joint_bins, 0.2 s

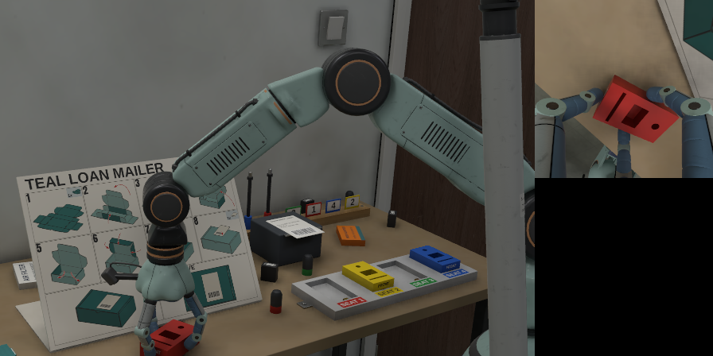R joints -45 43 81 -10 50 127, 390 417 27, 0 -1 -100, 24 -97 1, 64, tips 0 -38 147, 36 21 147, -35 20 146. Torso joints 205. Base. Camera -535 1214 702, 64 -71 -30, -73 -68 5

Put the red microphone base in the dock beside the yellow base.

128 128 128 128 128 128 110 128 130 128 128 128 127 125 129 128 128 128 128 128
